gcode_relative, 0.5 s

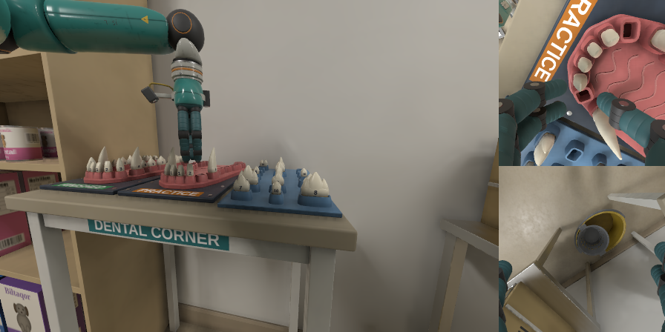R 433 -72 196, 0 0 -100, 0 100 0, 126, tips 0 -75 146, 12 74 147, -12 74 147. L 323 415 63, 2 2 -100, 45 89 2, 27, tips 0 23 145, 12 -21 147, -12 -22 146. Base. Head 46 8. Camera 159 67 89, 69 71 -14, 72 -70 0

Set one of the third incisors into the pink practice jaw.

T2 G91 G1 X37.0 Y-28.3 Z35.0 A0.0 B1.0 C-49.6 S29.6
